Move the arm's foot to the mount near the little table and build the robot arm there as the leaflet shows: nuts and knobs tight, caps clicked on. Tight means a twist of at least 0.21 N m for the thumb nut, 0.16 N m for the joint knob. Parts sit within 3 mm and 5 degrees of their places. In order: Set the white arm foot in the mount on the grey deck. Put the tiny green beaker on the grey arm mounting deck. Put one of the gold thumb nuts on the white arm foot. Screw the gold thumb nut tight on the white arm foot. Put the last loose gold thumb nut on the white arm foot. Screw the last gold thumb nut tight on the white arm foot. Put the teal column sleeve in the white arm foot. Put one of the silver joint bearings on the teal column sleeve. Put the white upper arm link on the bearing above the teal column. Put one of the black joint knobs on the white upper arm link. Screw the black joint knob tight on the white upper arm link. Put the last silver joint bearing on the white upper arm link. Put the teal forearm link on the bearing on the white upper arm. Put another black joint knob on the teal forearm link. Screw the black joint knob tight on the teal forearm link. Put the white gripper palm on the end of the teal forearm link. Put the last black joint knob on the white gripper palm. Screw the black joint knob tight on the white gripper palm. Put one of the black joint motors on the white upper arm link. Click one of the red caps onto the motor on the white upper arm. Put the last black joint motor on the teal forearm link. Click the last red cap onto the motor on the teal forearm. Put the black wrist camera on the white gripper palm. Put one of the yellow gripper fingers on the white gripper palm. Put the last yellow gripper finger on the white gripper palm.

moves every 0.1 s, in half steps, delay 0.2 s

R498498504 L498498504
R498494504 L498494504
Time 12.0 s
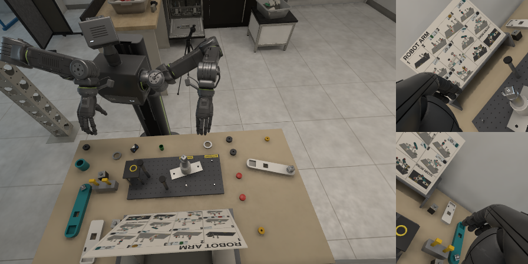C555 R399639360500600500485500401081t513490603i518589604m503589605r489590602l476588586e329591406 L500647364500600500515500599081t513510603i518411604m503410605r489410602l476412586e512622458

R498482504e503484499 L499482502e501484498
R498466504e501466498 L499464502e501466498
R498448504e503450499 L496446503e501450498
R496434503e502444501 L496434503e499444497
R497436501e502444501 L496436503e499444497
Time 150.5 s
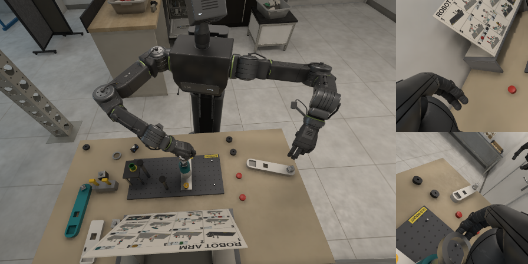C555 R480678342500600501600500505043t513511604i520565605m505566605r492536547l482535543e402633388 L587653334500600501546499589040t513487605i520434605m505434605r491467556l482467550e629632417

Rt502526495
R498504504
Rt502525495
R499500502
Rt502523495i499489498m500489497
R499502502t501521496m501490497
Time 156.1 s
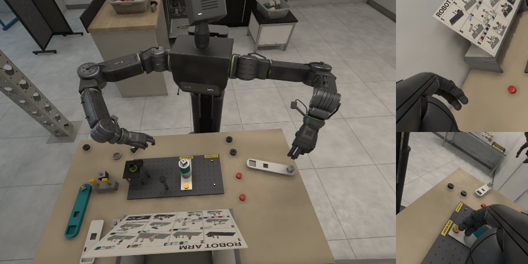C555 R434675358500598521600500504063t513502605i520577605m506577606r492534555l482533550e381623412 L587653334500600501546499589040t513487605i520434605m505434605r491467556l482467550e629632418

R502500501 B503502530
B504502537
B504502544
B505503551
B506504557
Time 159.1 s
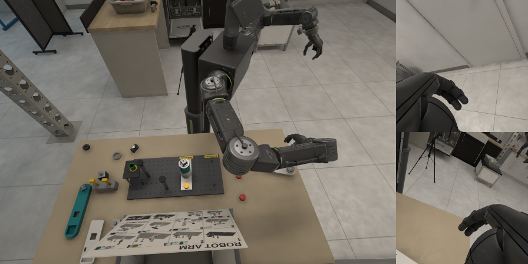C555 R595675349479598505522500597063t513502605i520577605m506577606r492534555l482533550e529623312 L658654490499600500426499568040t513487605i520434605m505434605r491467556l482467550e588632553

hold
R496528498
R495556497
R491588495
R492606494500502500500
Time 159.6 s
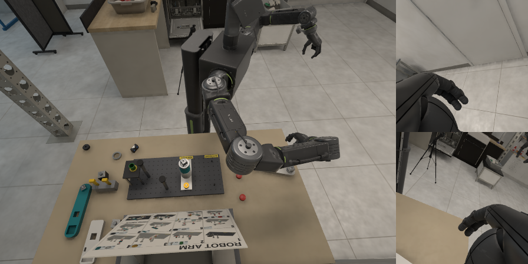C555 R596676350480598505521500598063t513502605i520577605m506577606r492534555l482533550e531624312 L657653492499600500425499567040t513487605i520434605m505434605r491467556l482467550e587632553

R490616493e507542504
R490620493e512544507
R489612494499502497500e514544508
R489600494e514540508
R491584495
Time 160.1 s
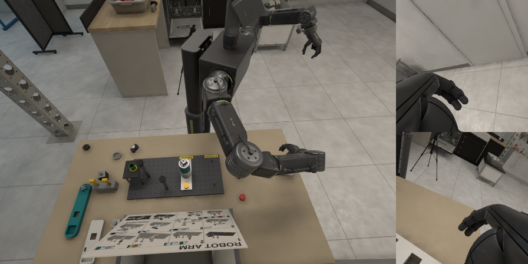C555 R595698348479598505522499598063t513502605i520577605m506577606r492534555l482533550e532632313 L657653492499600500425499567040t513487605i520434605m505434605r491467556l482467550e587631553

R493568496
R495542497
R496520498
hold
hold
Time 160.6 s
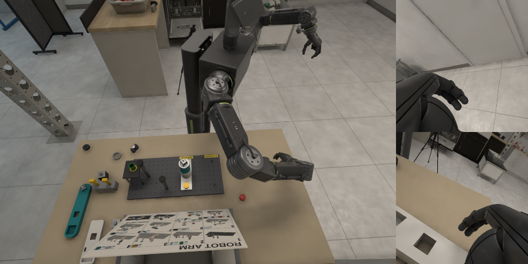C555 R594716348480598505523499597063t513502605i520577605m506577606r492534555l482533550e535640315 L657653492499600500425499567040t513487605i520434605m505434605r491467556l482467550e587632553

hold
hold
hold
R499500502
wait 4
Rt500499500i500502500r500500501
Rt500495500i499506500m499504500r500498510l501498505
Rt500491499i498508500m498508500r498510535l501500522
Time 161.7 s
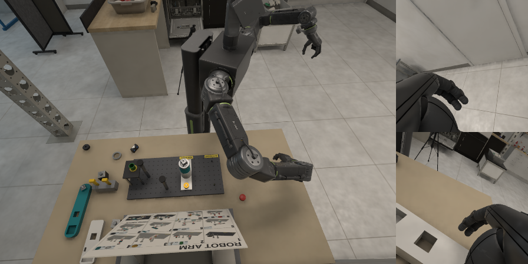C555 R594716348480598505523500597063t513502605i520577605m506577606r492534555l482533550e535640315 L657653492499600500425499567040t513487605i520434605m505434605r491467556l482467550e587632553

Rt500490499i498508500m498511500r496533545l498520538
Rt500492499i499507499r497555534l493550532
Rr499542514l493553514
Rr502522501l496533499
Rr501511498l500514495
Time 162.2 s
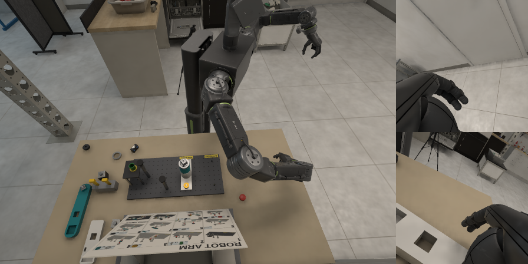C555 R594716348480598505523500597081t513490603i518589604m504588606r488573604l478564592e535640315 L657653492499600500425499567040t513487605i520434605m505434605r491467556l482467550e587632553

R497502501t500507502i500497501m500498500r500501499l501498501
R497518501t500509501i500495501m500496499r500498499
R497536501499502502500i500495501m500496500
R497546501i500497500m500495500r500496500
R498544499t499501500i500501499m500495500r500497500
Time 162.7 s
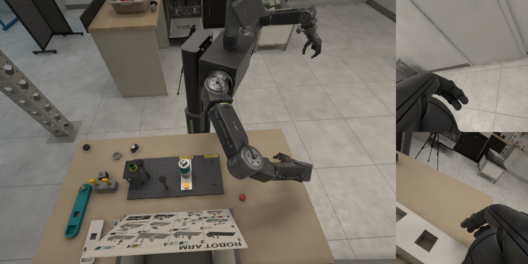C555 R594718348480598505523500597076t513496605i518583606m504586605r489584602l477582589e535641315 L657653492499600500425499567040t513487605i520434605m505434605r491467556l482467550e587632553

R498530499m500495500
Ri500503498
Ri500503498
Ri500506498
R497500501t500508501i500504499m500498500
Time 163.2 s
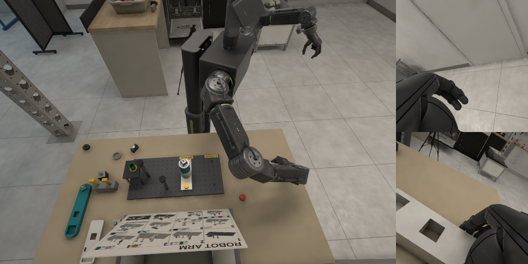C555 R594725348479598505523500597068t512499605i517579607m504580605r490580602l477581589e537645316 L657653492499600500425499567040t513487605i520434605m505434605r491467556l482467550e587632553

Rt500501500i500506498m499500500
Rt500505500i500499499m500495500r500494500l500495502
Rt500508499i500495499m500490500r500489500l500490502
Rt500509500m500488500r500489500l500489502
Rt500509500m500495500r500494500
Rt500498500i500495499r500495500l500496500
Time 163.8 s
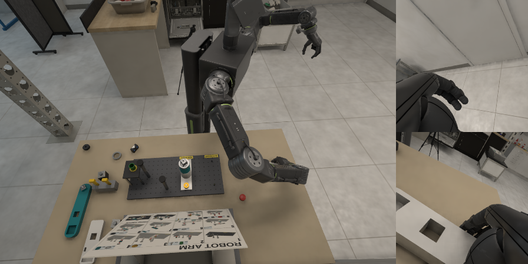C555 R594725348479598505523500597055t512507605i517576607m503572605r490573602l477573592e537645316 L657653492499600500425499567040t513487605i520434605m505434605r491467556l482467550e587632553

Ri500491500r500501500l501500500
Rt500499500i500494500r500500499
Rt501518498i500496500m500495499r500498499l500500501
Rt503536492i500488499m500489498r500495500l500498500
Rt504546484i500480497m500486497r500494500l500498500
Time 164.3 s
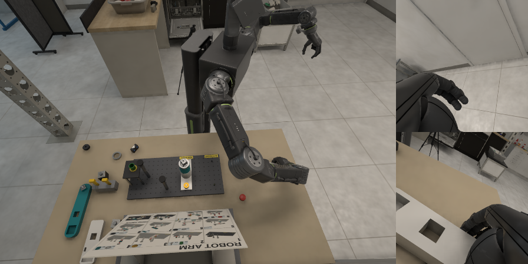C555 R594725348479598505523500597051t512506605i517569606m503570605r489570602l477570592e537645316 L657653492499600500425499567040t513487605i520434605m505434605r491467556l482467550e587632553

Rt504543484i500479496r500493500l500499500
Rt504544482i500475494m501481495r501492499l500498500
R499496502t503541485i500477495m501482496r501493499
R503480504500502500500t501536489i499482497m501484497
R509462509500506500500t499530492i499487498m500488498r500496500
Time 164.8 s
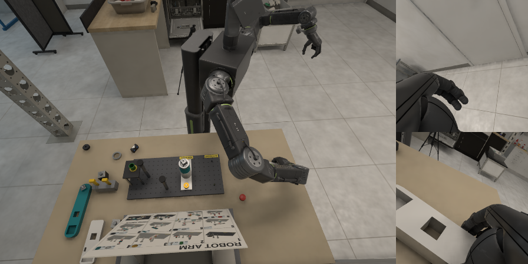C555 R594725348479598505523500597046t514511605i518569606m503569605r489569602l477569592e537645316 L657653492499600500425499567040t513487605i520434605m505434605r491467556l482467550e587632553

R524446524500516500500t498522496i500492499m500491499r500497500e503470495
R537436540500526500500t497516497i500494499m500492498r500498500
R553430558500536500500t497512499i501496500m501493499r500498500
R564426568500542500500t497510499i500497500l501500500
R568426572501544498500t498517498i500494500m501492499
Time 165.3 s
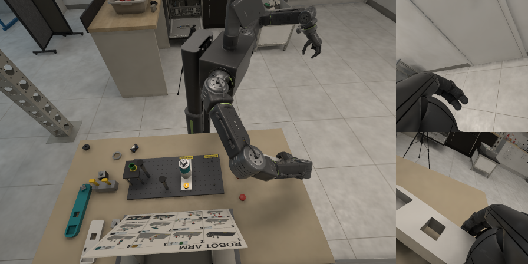C555 R598717352480598507533501594047t513509605i517569605m503569606r489569602l477568592e537641316 L657653492499600500425499567040t513487605i520434605m505434605r491467556l482467550e587632553

R570428573501546498500t500528495i500488499m500490498r501496499e536456508
R570430573501546498500t503541487i500481496m500486496r501494499l499498500
R570432573501548498500t504545484i500479496m500484496
R570432573501548498500
R569434575501548498500t503541486i499480496l500497500e562432533
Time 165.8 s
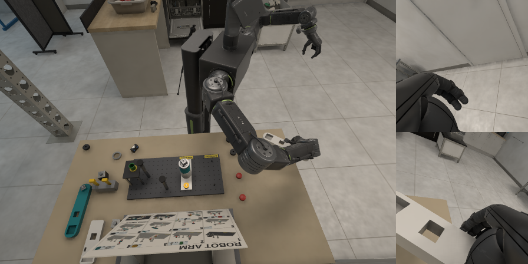C555 R613702368483598512562501579046t512510605i518568605m503568606r490568602l477568592e543633317 L657653492499600500425499567040t513487605i520434605m505434605r491467556l482467550e587632553

R569434575501546498500t501536489i499484497m501486496e566422542 Le501500498
R569434575501546498500t500528493i500489498m501489497r500496500l500498500e571412554
R570434573501546498500t498521496i500493499m501491498r500497500e572406565
R568436572501548498500t498516498i500495500m501492499r500498500
R568436572501548498500t497512498i500497500m501493499e565420582
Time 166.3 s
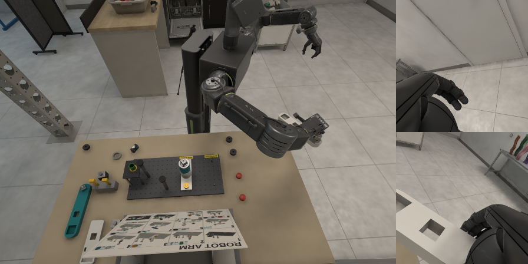C555 R629689384488598517585501553047t513509605i517569605m503568606r489568602l477567591e556618324 L657653492499600500425499567040t513487605i520434605m505434605r491467556l482467550e587632553

R566438571501546498500t498511499e558434583
R562442567501542498500t498517498i500494500m501492499
R554450556499536497500t500528495i500489499m500489498r501497500
R535466537499524497500t502540488i500482497m500486496r501495499l500498500e527484544
Rt503544485i500480496m500484495r500494499l500497500
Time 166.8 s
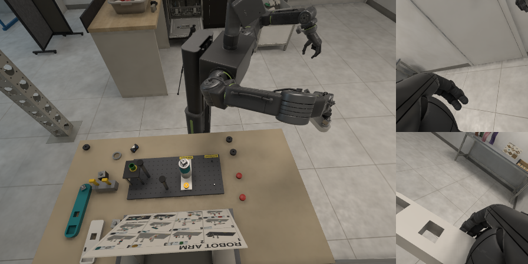C555 R643677399494598521597501523048t512508605i517568605m504568606r489568602l477567591e569602340 L657653492499600500425499567040t513487605i520434605m505434605r491467556l482467550e587632553

Rt503542485r500494499
R498494499500502500500t502540488i500482497m501485496
Rt501534491i500486498m501487497r501495500
Rt499527494i500490499m501489497r501497500
Rt498521496i500493499m501491498
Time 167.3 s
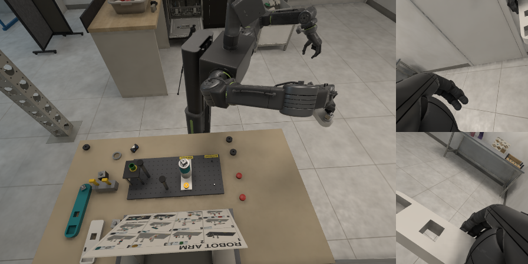C555 R646674402497598521599500515046t513509605i517568605m503568606r489567602l477567591e572600346 L657653492499600500425499567040t513487605i520434605m505434605r491467556l482467550e587632553

Rt497514498i500497500m501493498r500498500l501499500 B499499498
Rt497511499i500498500m501494499r500499500 B496497492
Rt498513499i500496500 B493494483
Rt499521497i500493499m500492498r500498500l500499501 B489490473
Rt501533492i500487498m500488497r500496499l499498501 B484487464
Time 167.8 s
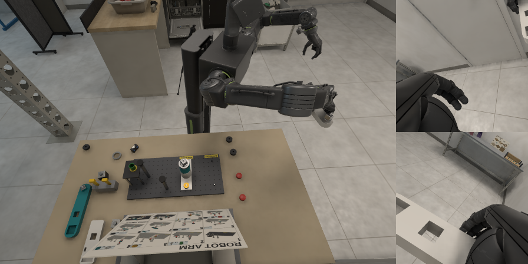C555 R645674400496598521599501513048t512508605i518569605m504568606r490568602l478567591e570600345 L657654489499600500427499568040t513487605i520434605m505434605r491467556l482467550e587632553

Rt503545484i499479496m500484495r500494499 B480484456
Rl500499500 B477482448
Rt503542486i500481497 B474479441
Rt502537489i500484498m501486496 B471477434
Rt501530493i500488499m501488497r501496499 B469476429
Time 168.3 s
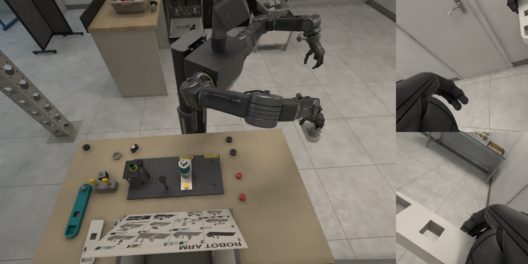C555 R623674378500598521600501497046t512510605i517568605m503568606r489568602l477567592e543599337 L650653464499600500439499579040t513487605i520434605m505434605r491467556l482467550e591632540

Rt500522496i500492499m501490498r501497500 B467475426
Rt499517497i500495499m501492498r500498500 B465474423
Rt499513498i500496499l499500500 B464473420
Rt498511499i500497500m500493498r500498500 B464473419
Rt499517498i500493500m500491498 B464473420
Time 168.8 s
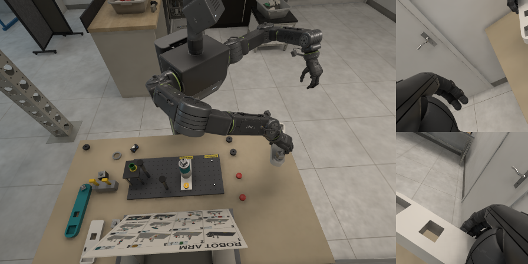C555 R579674349506598520595501469047t512509604i517569605m504568606r490568602l477568592e493599332 L628653425499600501463499593040t513487605i520434605m505434605r491467556l482467550e593632514

Rt500528494i500488499m500489497r500497499l500499500 B464473421
Rt503540488i500482497m501486496r500495499l500498500 B465473423
Rt504544485i500480496m501484496r500494499l500497500 B467475427
Rt504542486 B470477432
Rt503539488i500482497m500485496 B473479437
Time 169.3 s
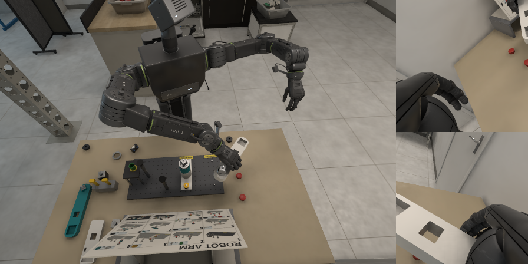C555 R524674334512598518582500442046t512509604i517568605m503568605r489568602l477567592e436600342 L594653391500600501492499600040t513487605i520434605m505434605r491467556l482467550e586632487

Rt502534491i500486498m500487497r501496500 B475480443
Rt500527494i500490499m500489497 B478483451
Rt499521497i500493500m501491498r501497500 B482486459
Rt499516498i500496500m501492498r500498500 B486488467
Rt498513499i500497500m501493499l500499500 B490491476
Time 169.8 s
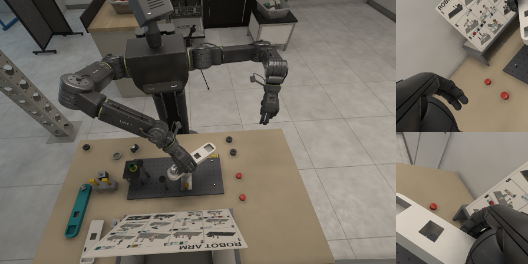C555 R483674333515598515567500426047t513509605i517569605m503568605r490567602l477567592e398600362 L564653373500600501514499599040t513487605i520434605m505434605r491467556l482467550e577632468

Rt499515498i500495499 B494495486
Rt499523496i500491499m500491498
Rt501535491i500485498m500488497r500496499l500498500
Rt503544485i500480496m500484495r500494499l500497500
hold
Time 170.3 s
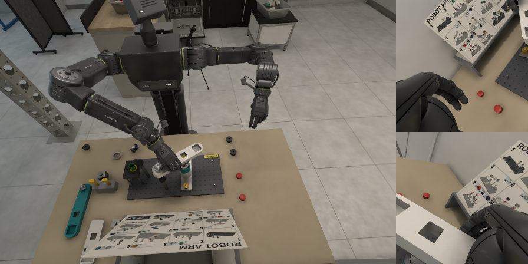C555 R472674334516598514563500422047t512508605i517568605m503568606r489568602l477567592e386600370 L554653370500600501520499598040t513487605i520434605m505434605r491467556l482467550e572632462

Rt503541486
Rt502538488i500483497m501486496r501495499
Rt500531492i500488498m501488497r501496500
Rt498524496i500492500m501490498r501497500
Rt498518497i500494500m500492498r500498500
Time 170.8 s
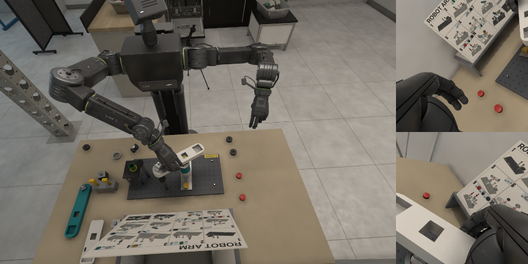C555 R472674334516598513563500422046t513509605i517568605m503567605r489567602l476566591e386600370 L555653370500600501520499598040t513487605i520434605m505434605r491467556l482467550e572632462

Rt497514498i500496500m500493498l501498500
Rt497512499i500498500r500499500l501499500
Rt498517498i500494499m501492498r500498500
Rt500527495i500489499m501490498r500497499
R496500503t502540488i500482497m501486496r500495499l500498500
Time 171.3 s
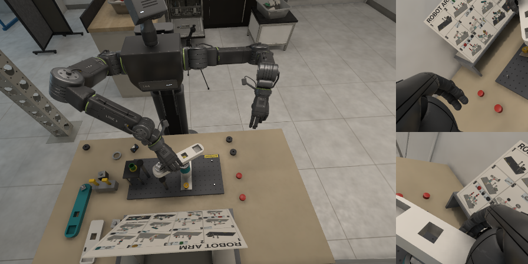C555 R472674334516598514563501422048t512508605i517569606m503567605r489567602l477566591e386600370 L555653370500600501520499598040t513487605i520434605m505434605r491467556l482467550e572632462

R491510504500502500500t504546484i500479496m500485496r501494499l500497500
R486522504501504498500t503545484i500480496
R486534504t503542486i499481496
R491538504t502536490i499485498m501487497r500496500
R494526503t500529494i500489499m501489498r500497500e500526491
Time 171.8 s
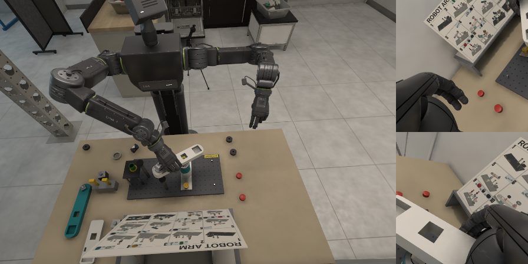C555 R471677334517598514561501421046t512509605i517568605m503567605r490567602l477566591e385601370 L555653370500600501520499598040t513487605i520434605m505434605r491467556l482467550e572632462

R498512504t499522496i500493499m501491498l500498500
Rt498517497i500495499m500492498r500498500
Rt498513499i500497500m500493499
Ri500496500
Rt499521497i500492500m501491498
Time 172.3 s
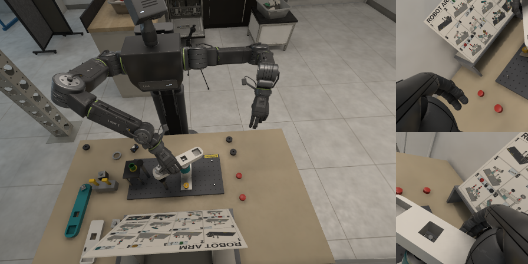C555 R471681334517598514561501421048t513508605i517569605m503567605r489567602l477566591e385604369 L555653370500600501520499598040t513487605i520434605m505434605r491467556l482467550e572632462

Rt500533492i500487498m501489497r501497499
R496498503t503545484i500480496m501485495r501495499l500497501
Ri500479496
Rt502543485i500480496
R496496503t501539488i500482497m500486496l500499500
Rt500532492i500488498m500488497r500496500
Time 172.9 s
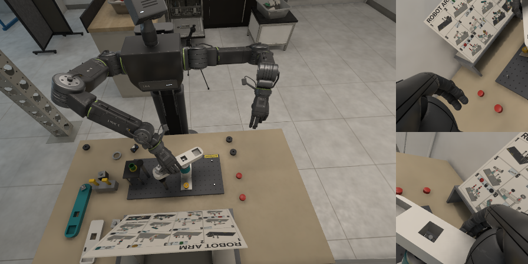C555 R471681334517598514561501421046t513509605i517568605m504567605r490567602l477566592e385604368 L555653370500600501520499598040t513487605i520434605m505434605r491467556l482467550e572632462

Rt499524495i500492499m500490497r500497500l500500499
Rt498519497i500495500m501492498r500498500
Rt497513498i500497500m501493498l500499500
Rt497512499r500499500l500498501
R495500502503498495500t498516498i500494499m500492498r500498500
R494502499508492486500t500526495i500489499m500490498r500497499
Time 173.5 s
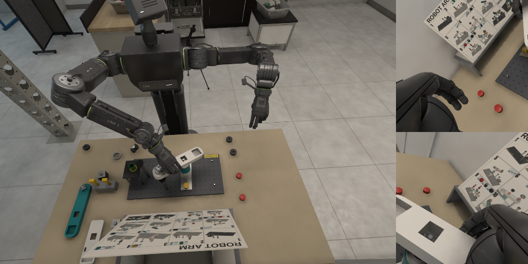C555 R470681334517598514561501421048t512508605i517569605m504568605r490567602l477566591e384604369 L555653370500600501520499598040t513487605i520434605m505434605r491467556l482467550e572632462

R492506498510488481500t503540488i500482497m500486496r500495499l500499500
R494506499509488478500t504547483i500478496m500484496r500494499
R494508499507492483500t504546483i500479496
R496508500t503542485i500480496l500498500
R499508502t502537489i500484498m501486497r501495499
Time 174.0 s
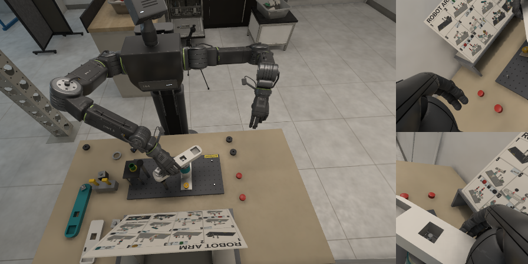C555 R470682334524595520565499424046t512509604i517568605m503567605r489567602l476566592e380609368 L555653370500600501520499598040t513487605i520434605m505434605r491467556l482467550e572632462

R498510504501500498500t501529493i500489499m501488497r501496500l500499500e505504498
R498510504t499522496i500492500m501490498r501497500
R498510504t499517498i500495500m501492498r500498500
R496510503t498513499i500496500
R496510503t498512499m500493499r500499500
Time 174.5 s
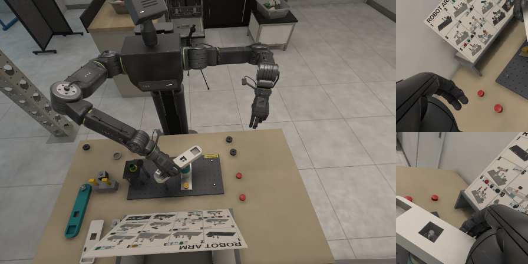C555 R470684334528593522567497425047t512509605i517569606m503568605r490567602l476567592e379612367 L555653370500600501520499598040t513487605i520434605m505434605r491467556l482467550e572632462

R496508503t499519497i500493499m500492498r500498500
R498508504t501530493i500487498m500489497r500497499
R498510504t503543486i500479496m501485496r500494499l500498500
R498510504t504546482i500477495m501483495
Rt503544484i500478496r501494499
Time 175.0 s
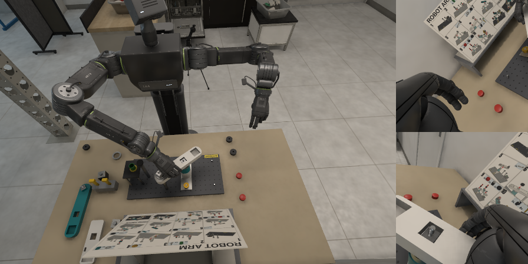C555 R470687334528593522567498425047t512509605i517569605m503568605r489567602l476566592e380613367 L555653370500600501520499598040t513487605i520434605m505434605r491467556l482467550e572632462

R496502503t502541486i500480496m500484496
Rt501535490i500485498m500487497r501495499
Rt500527494i500490499m500489497r500497500
Rt499520497i500493500m501491498
Rt498516498i500495500m500492499r500498500l501499500
R499502502t499510499i500497500m500495499r500499500 L495504504500502500500t500503500i500497500m500497500
R499500502t500503500i500499500m500498500l500499500 L491528513500512500500t500505500i500495500m500495500
Rt500501500i500501500m500501500r500501500l499501500 L485554524500524500500
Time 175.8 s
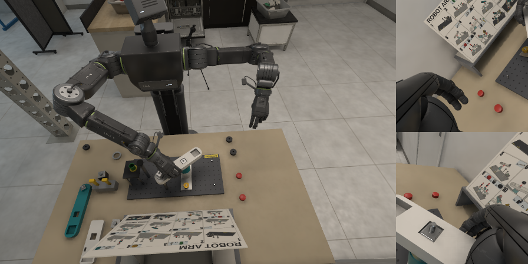C555 R470689334528593522567497425048t512509605i518569606m503568605r490567602l477566592e380614367 L555653370500600501520499598040t513487605i520434605m505434605r491467556l482467550e572632462

R498496504t500499500r500502500l499502500 L480580533500536500500
R498492504i500502500m500502500r500503500l500503500 L478594541500542500500
R496474503t500498500i500503500m500503500r500503500l500503500 L475600543498546499500e489522537
R491456500t500494499i500506500m500506500r500506500l500507500 L475602543497546501500
R478436491497502501500t500490499i500511500m500511500r500511500l500511498 L475602543499546502500
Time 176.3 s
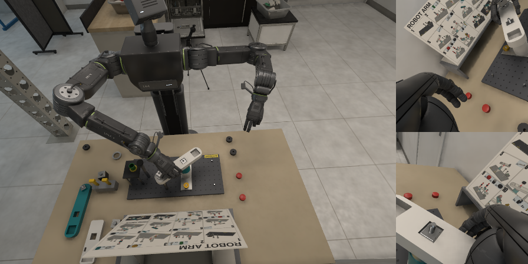C555 R470688334528593522567498425052t513506605i518571606m503570606r489570602l476569592e380614367 L552668375500600501540499592050t513492604i520429605m505429605r491467556l482467550e571635469

R458426480t500492500l500509498 L475604543500546500500
R433424469498506504500t500496500i500504499m500504499r500505500 L475604543500546500500
R409428458497506505500t500500501i500499499l500502499e432480525 L475602543500546500500e499506497
R391436453496508507500t500502500i500498500m500499500 L475602543500546500500e505496487
R382442453495510509500 L477602544500546500500e510482473
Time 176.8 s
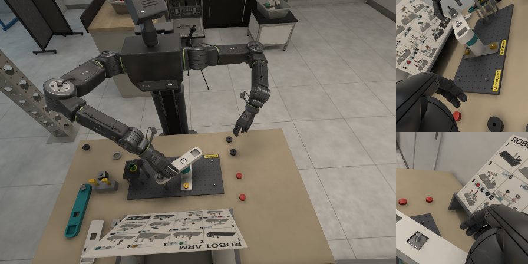C555 R464676331528594520565497424072t513497604i518582606m503580605r489580602l476580590e373609369 L547688383500600500566500575050t513492604i520429605m505429605r491467556l482467550e570637472

R375452458495510509500 L477598542500544500500e514470460
R369458462495510509500 L479590539498540499500e515470447
R364464471495512509500 L480578533498536499500e512480448
R363468477494512511500 L483562527500528500500e510486456
R362472488494512511500 L490538519500518500500e506492467
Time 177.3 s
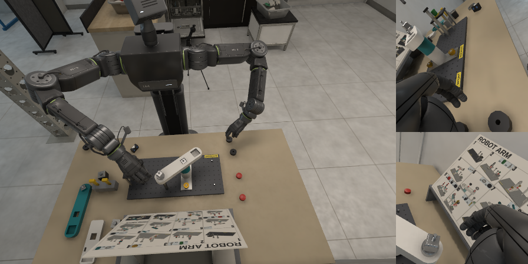C555 R440665320524596515560498420068t513499604i518580606m503579605r489580602l477578591e357607376 L542709391500600500587500550050t513492604i520429605m505429605r491467556l482467550e571633466

R360474498494512511500
R359478509494512511500
R358480520494512511500
R361484531496514512500e429512578
R363486540496514512500e434514582
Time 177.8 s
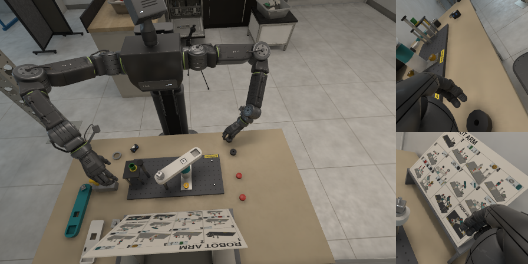C555 R411659317519598509553498415068t513499604i518580606m503579605r489580602l477578591e340607388 L540718395500600500593500538050t513492604i520429605m505429605r491467556l482467550e573631461

R368488552496512512500e436518591
R372490561498512512500
R377490570498512512500
R381492579498512512500
R386494587498512512500
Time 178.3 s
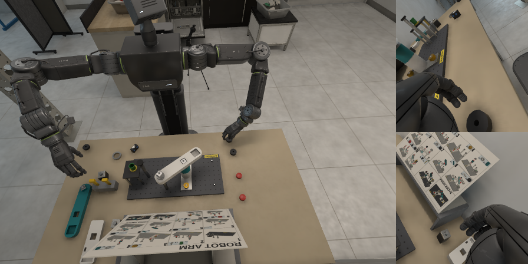C555 R382656325512599504545498410068t513499604i518580606m503579605r489580602l477578591e325611407 L540718395500600500593500538050t513492604i520429605m505429605r491467556l482467550e573631460

R392494592499512511500
R400496594499510511500
R409498594499510511500
R423500586500508509500
R438500574501508507500
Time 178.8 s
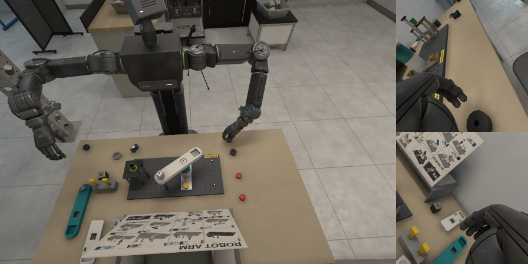C555 R358654342505600501537499407068t513499604i518580606m503579605r489580602l477578591e316625429 L540718395500600500593500538050t513492604i520429605m505429605r491467556l482467550e573631460

R460498549
R480498525
hold
hold
hold
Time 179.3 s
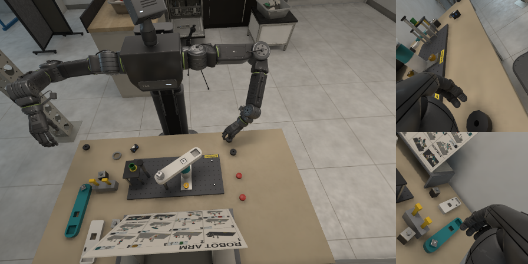C555 R346654355501600500532500405068t513499604i518580606m503579605r489580602l477578591e315637443 L540718395500600500593500538050t513492604i520429605m505429605r491467556l482467550e573631460

hold
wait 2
L497500501
R502500501
hold
hold
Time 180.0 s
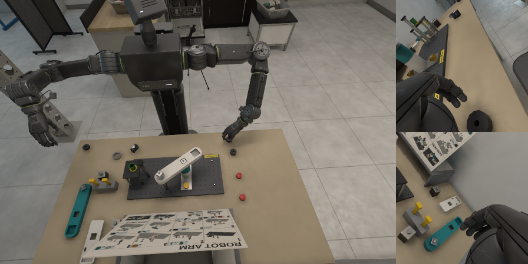C555 R345654355500600500532500405068t513499604i518580606m503579605r489580602l477578591e315636443 L540718395500600500593500538050t513492604i520429605m505429605r491467556l482467550e573631460

hold
L503516504
L505532503500502500500
L504540502
L502538501
L501526503
